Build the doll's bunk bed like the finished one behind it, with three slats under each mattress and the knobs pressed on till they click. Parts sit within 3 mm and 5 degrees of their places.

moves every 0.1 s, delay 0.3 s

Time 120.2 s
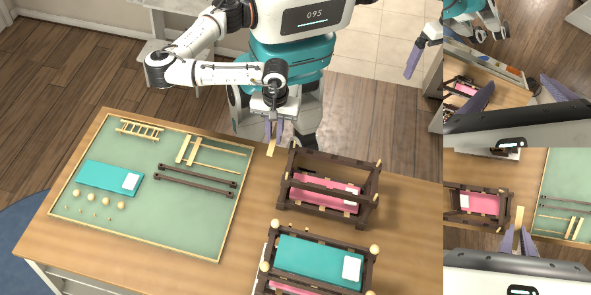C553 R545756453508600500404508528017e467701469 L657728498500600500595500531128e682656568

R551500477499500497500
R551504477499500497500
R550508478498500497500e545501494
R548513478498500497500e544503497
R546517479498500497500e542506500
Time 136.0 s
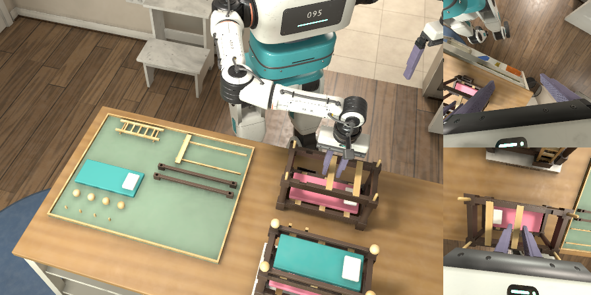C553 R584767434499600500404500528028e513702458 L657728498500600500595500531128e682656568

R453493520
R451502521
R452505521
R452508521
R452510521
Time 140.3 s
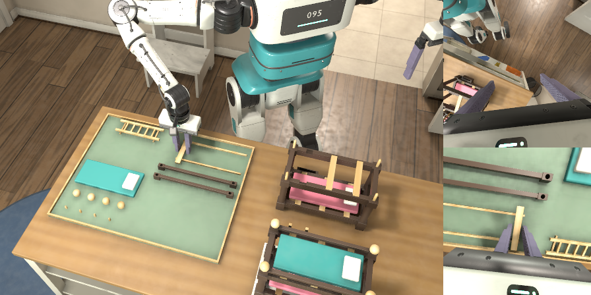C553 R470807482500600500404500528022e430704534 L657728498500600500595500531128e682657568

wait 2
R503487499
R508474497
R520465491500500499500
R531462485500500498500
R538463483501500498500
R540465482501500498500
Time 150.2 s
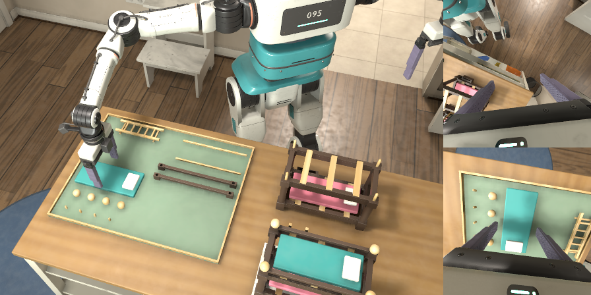C553 R411795452500600500528500596107e431708522 L657728498500600500595500531128e682657568

hold
R500510500
R500519501
R500522501
R500520500
R501515500
R500509500
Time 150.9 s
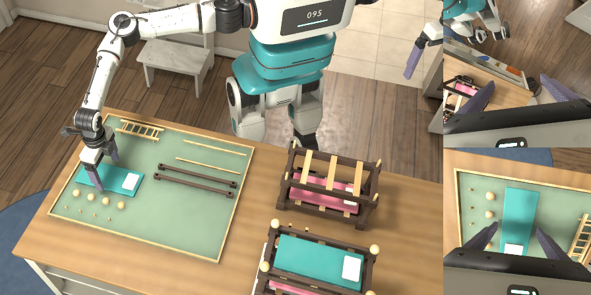C553 R411800452500600500528500596107e431708520 L657728498500600500595500531128e682657568

R500505500
hold
hold
R500500500500500500474
hold
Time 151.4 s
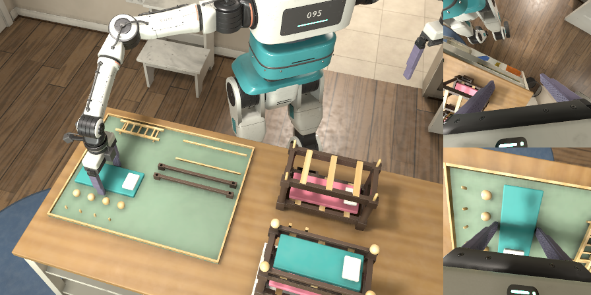C553 R411807452500600500528500596107e432708517 L657728498500600500595500531128e682657568

hold
hold
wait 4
R503487500
R509475499
R522468498
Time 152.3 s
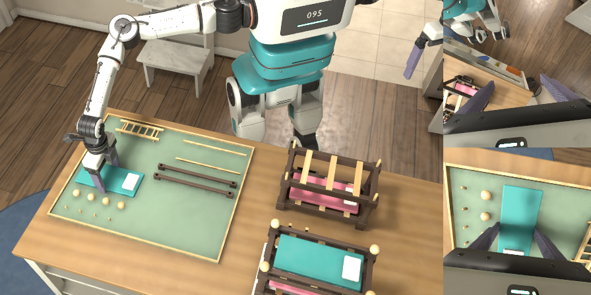C553 R411807452500600500528500596093e432708517 L657728498500600500595500531128e682657568

R535466496
R542466495e499503510
R544468495
R545471495
R547472495
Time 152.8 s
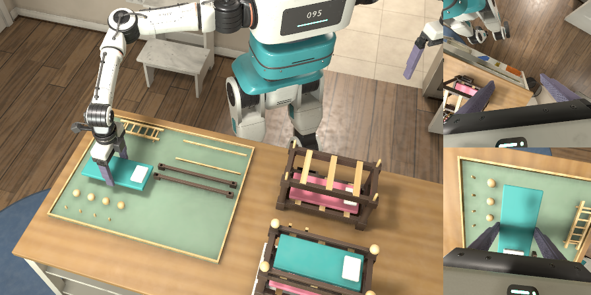C553 R422792451500600500528501596093e431707524 L657728498500600500595500531128e682657568

R548474494
R548475494
R549477494
R550477494
R550478494
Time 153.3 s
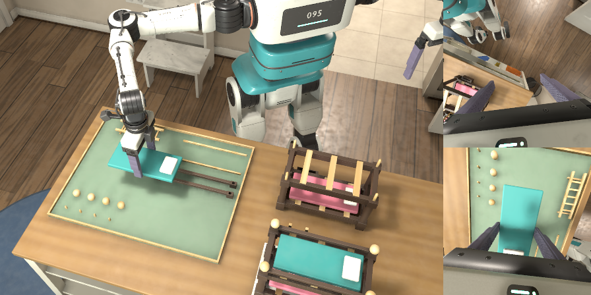C553 R447777449499600500528500596093e431707523 L657728498500600500595500531128e682657568

R550480494
R551482494
R551482494
R551483494
R551484494e519489465
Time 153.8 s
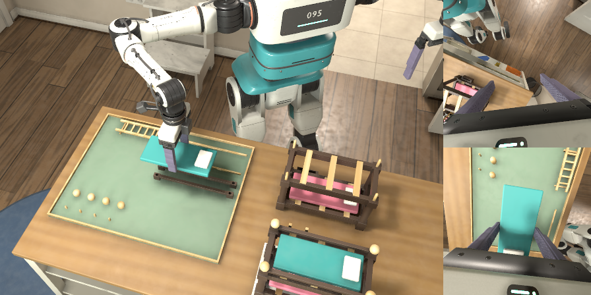C553 R474765446500600500528500596093e434705510 L657728498500600500595500531128e682657568

R552485494e522487465
R553486494e526487464
R553488494e529489465
R553489493e531488467
R553491493
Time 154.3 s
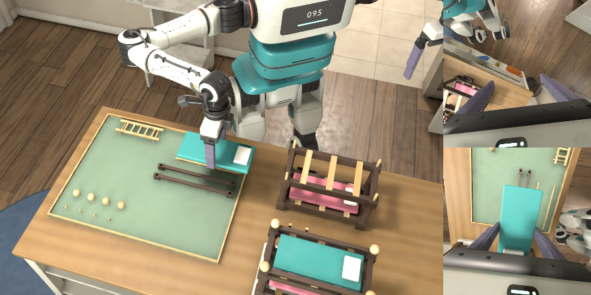C553 R502756443500600500528500596093e443700491 L657729498500600500595500532128e682656568

R553491494
R553493494
R554495493
R554498493e545493478
R554500494e546492482
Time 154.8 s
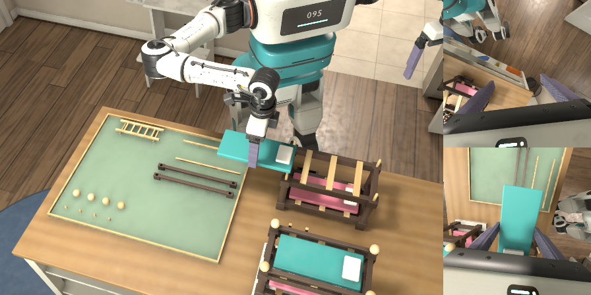C553 R531751439500600500528500596093e462694473 L657728498500600500595500531128e682656568

R554503494e547495485
R553506494e547498488
R552512493
R549516494
R541520495
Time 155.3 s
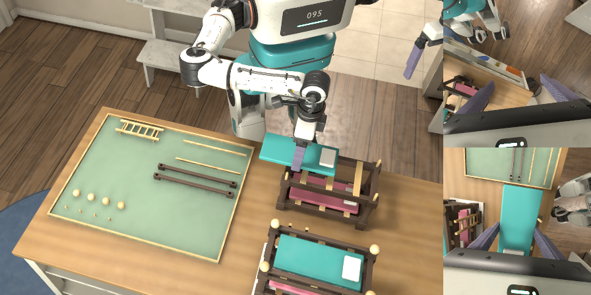C553 R561751436500600501528500596093e488691461 L657728498500600500595500531128e682657568

R530520496
R518516497
R510511498
R504506499
R501503500
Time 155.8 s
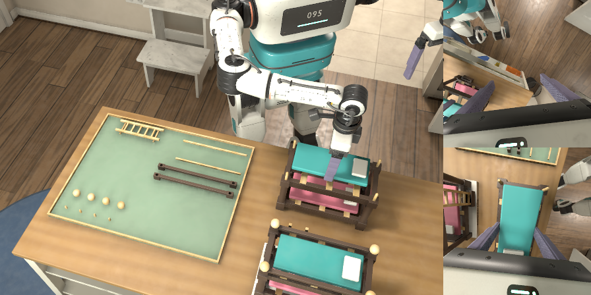C553 R583760434500600501528500596093e511695458 L657728498500600500595500531128e682657568

hold
hold
hold
R500500500
hold
hold
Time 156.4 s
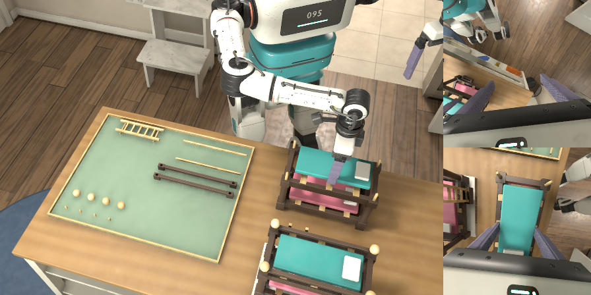C553 R584763433500600500528500596093e514696458 L657728498500600500595500531128e682657568

R500501500
R500503500
R500505500501500500500
R500505500
R500504500
R500504500
R500504500
R499504499
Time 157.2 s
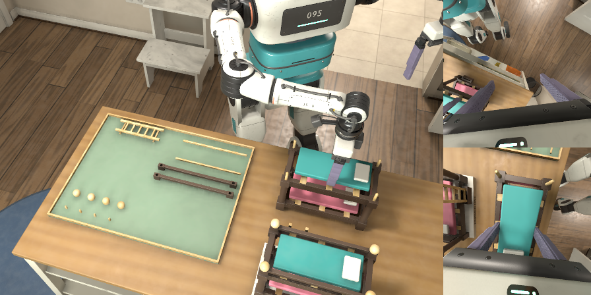C553 R585765433500600501528499596093e514698458 L657728498500600500595500531128e682657568

R499504499
R500503500
R500503500
hold
hold
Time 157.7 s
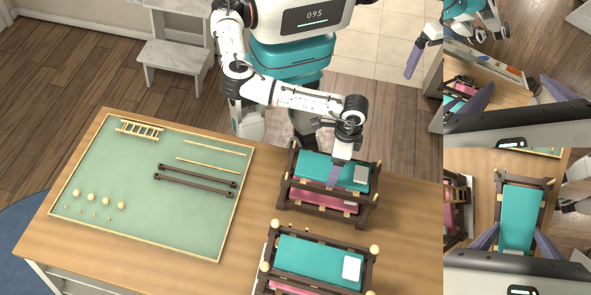C553 R584767433500600501528499596093e514699458 L657728498500600500595500531128e682657568

hold
R500501500500500500510
hold
hold
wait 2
R500500501
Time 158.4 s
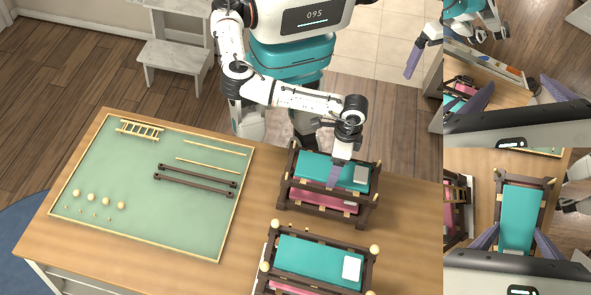C553 R584767433500600500528500596093e514699458 L657728498500600500595500531128e682657568

hold
hold
R492489501
R483478503500500500460e481486501
R471470506500500500460e470482502
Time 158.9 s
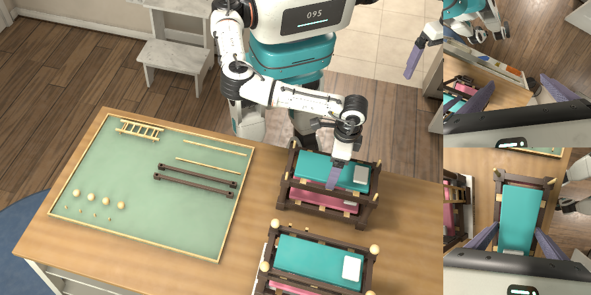C553 R584768433500600500528500596103e513699458 L657728498500600500595500531128e682657568

R461470509501500500460e461484504
R454476510
R450484511501500500460
R448493511500500501460
R447501511500500501461
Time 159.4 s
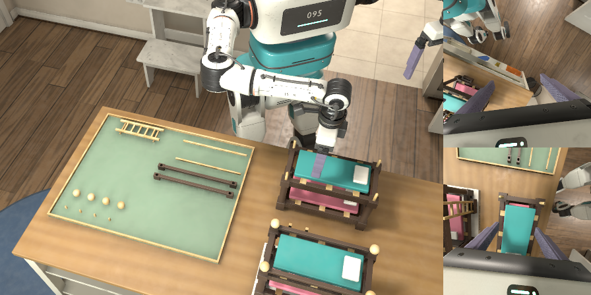C553 R570755436501600500528499596089e501693459 L657729498500600500595500531128e682657568

R448509511
R448514511e454507522
R450518511
R451520510
R452524510
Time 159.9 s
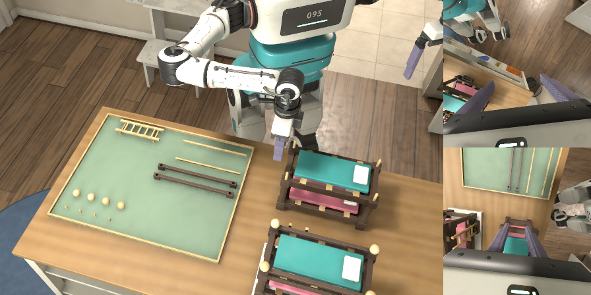C553 R542755442501600500528500596034e474694466 L657728498500600500595500531128e682657568

R453526510
R455528510
R456529510
R457531509
R458533509
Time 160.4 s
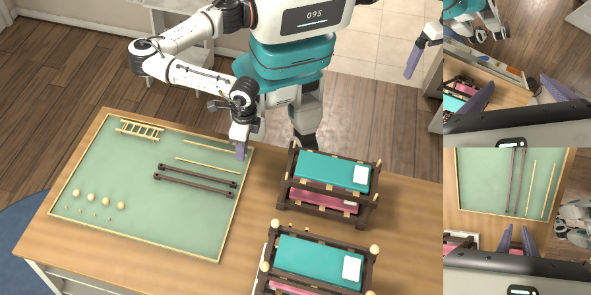C553 R516767447501600500528500596024e451701481 L657728498500600500595500531128e682657568

R459534509
R461534508
R467531506
R474525505
R484516503
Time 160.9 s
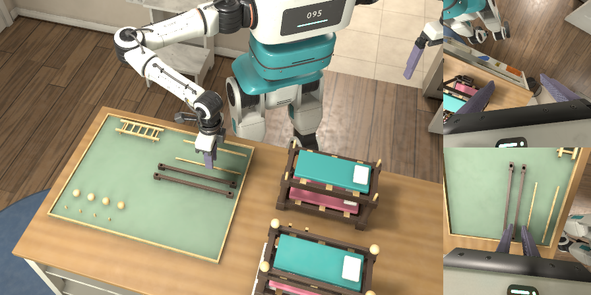C553 R493785452501600500528499596024e438706500 L657728498500600500595500531128e682657568

R492509502
R497504501
hold
hold
hold
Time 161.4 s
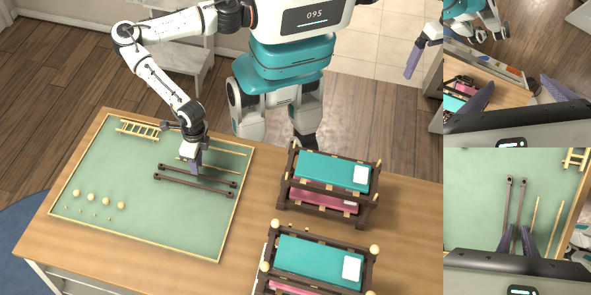C553 R483795454500600500528500596024e435707508 L657728498500600500595500531128e682657568

hold
R500507500
R500515500
R500517500
R500515500
R500511500
R500507500
